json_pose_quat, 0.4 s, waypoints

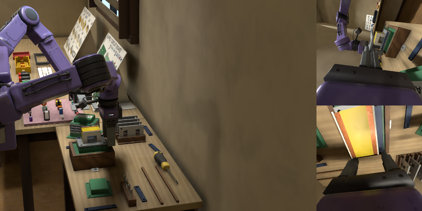R 446 11 852, 0 0 -100, 1 100 0, 67. L 383 174 928, -2 -100 0, 0 0 -100, 5. Base. Camera 120 -1618 1591, 28 90 -35, 96 -29 2
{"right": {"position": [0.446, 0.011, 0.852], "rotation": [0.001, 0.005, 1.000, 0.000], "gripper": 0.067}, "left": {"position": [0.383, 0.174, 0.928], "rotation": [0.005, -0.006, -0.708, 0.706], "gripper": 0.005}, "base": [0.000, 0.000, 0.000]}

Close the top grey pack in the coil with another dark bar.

{"right": {"position": [0.445, 0.011, 0.859], "rotation": [0.000, 0.006, 1.000, -0.001]}, "left": {"position": [0.383, 0.173, 0.928], "gripper": 0.000}}
